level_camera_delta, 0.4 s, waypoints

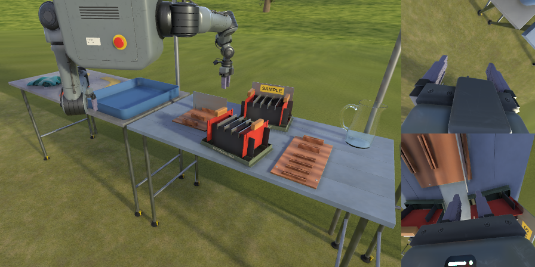R 157 484 1526, -1 100 0, 55 0 84, 36. L -665 565 1353, 0 100 0, 99 0 -17, 94. Base. Camera 1592, 0 48 88, 100 0 0

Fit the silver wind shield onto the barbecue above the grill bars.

R500500500500500500500 L500500500500500500500 B542597501
